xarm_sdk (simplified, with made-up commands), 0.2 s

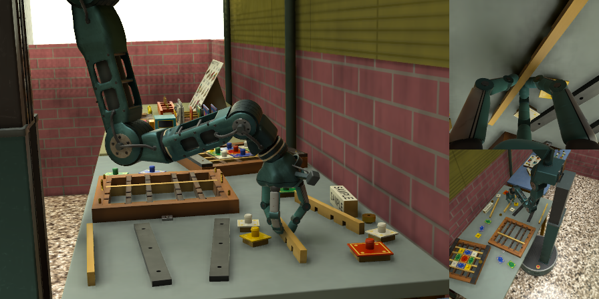R 437 -164 26, 1 0 -100, -100 -1 -1, 8, tips 0 -20 152, 8 5 148, -7 4 151. Base. Camera 114 -1408 438, 16 97 -19, 99 -17 -3
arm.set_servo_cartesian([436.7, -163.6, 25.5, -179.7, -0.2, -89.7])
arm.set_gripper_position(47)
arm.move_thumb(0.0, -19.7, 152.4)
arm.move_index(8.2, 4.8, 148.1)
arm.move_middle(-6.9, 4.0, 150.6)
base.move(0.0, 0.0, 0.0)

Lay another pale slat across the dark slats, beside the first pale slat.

arm.set_servo_cartesian([436.7, -163.6, 25.7, -179.7, -0.2, -89.7])
arm.set_gripper_position(34)
arm.move_thumb(0.0, 6.3, 137.4)
arm.move_index(-7.7, -4.2, 137.2)
arm.move_middle(15.9, -9.8, 131.9)
base.move(-0.1, 0.0, 0.0)
